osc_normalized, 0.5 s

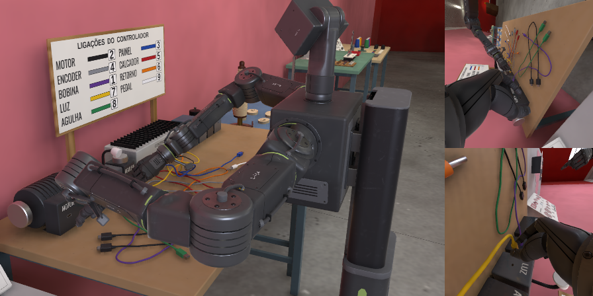R 594 -40 61, 71 6 -71, -8 100 1, 2, tips 12 29 105, 13 50 106, 5 38 53, -9 36 48, -18 35 43. L 452 369 171, 57 -5 -82, 9 100 0, 18, tips 13 -18 105, 13 -60 105, 5 -37 62, -8 -34 55, -18 -32 50. Base. Camera -155 1098 652, 36 -87 -33, -92 -39 2

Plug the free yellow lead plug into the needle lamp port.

[0.041, 0.018, -0.024, -0.001, 0.009, -0.053, 1.00, -0.001, 0.009, -0.008, 0.000, 0.000, 0.000, 0.000, 0.000, -0.006, 0.000, 0.000, 0.000, 0.000, 0.000, 0.000, 0.000, 0.000, 0.000, 0.000, 0.000, 0.000, 0.56, 0.000, 0.000, 0.000, 0.000, 0.000, 0.000, 0.000, 0.000, 0.000, 0.000, 0.000, 0.000, 0.000, 0.000, 0.000, 0.000, 0.000, 0.000]
